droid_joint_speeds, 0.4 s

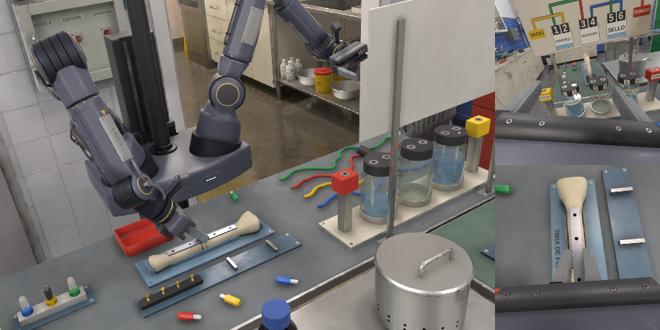R joints -4 39 -11 113 -137 -37 -131, 422 -89 49, 1 61 -79, 100 -1 0, 16. L joints 65 6 -20 113 90 85 25, 318 544 299, 100 -4 -8, -6 -96 -28, 110. Torso joints 538. Base. Camera 1340 -429 741, -78 41 -47, 51 86 -9

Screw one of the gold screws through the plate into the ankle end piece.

[-0.05, -0.08, -0.05, 0.00, -0.05, -0.07, 0.08, 0.76, 0.00, 0.00, 0.00, 0.00, 0.00, 0.00, 0.00, 0.00, 0.000, 0.000, 0.000, 0.000]
